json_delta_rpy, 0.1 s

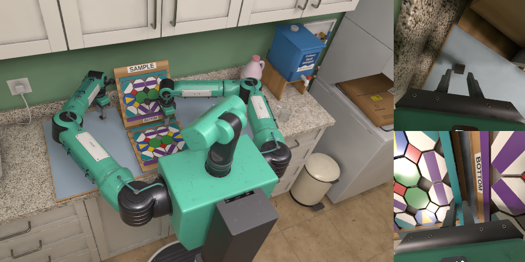R 620 -54 60, 0 -1 -100, 100 1 0, 15. L 776 225 55, 0 0 -100, -93 -36 0, 37. Base. Camera -412 373 1207, 59 -35 -73, -41 -91 11

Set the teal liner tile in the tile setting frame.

{"right": {"grip": 0.07}, "left": {"position": {"x": -0.3, "y": -0.7, "z": 0.5}, "rotation": {"roll": 0.0, "pitch": 0.1, "yaw": -0.5}}}
